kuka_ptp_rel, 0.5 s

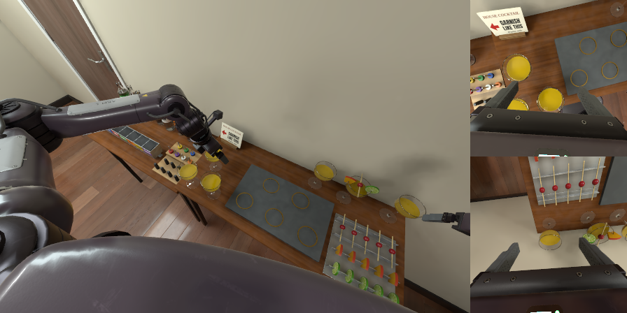R joints 85 104 -99 101 -56 -7 104, 389 -578 282, 33 -11 -94, 32 95 0, 110. L joints 79 57 -90 109 -64 -13 102, 505 184 282, 27 -20 -94, -59 -81 0, 110. Torso joints 938. Base. Camera 126 17 819, 56 14 -81, 23 -97 0

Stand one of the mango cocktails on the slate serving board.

R: PTP_REL {A1 0.01, A2 0.03, A3 0.03, A4 0.10, A5 -0.04, A6 -0.06, A7 0.05}
L: PTP_REL {A1 -7.79, A2 3.22, A3 -3.80, A4 -0.14, A5 10.40, A6 -1.24, A7 -16.18}
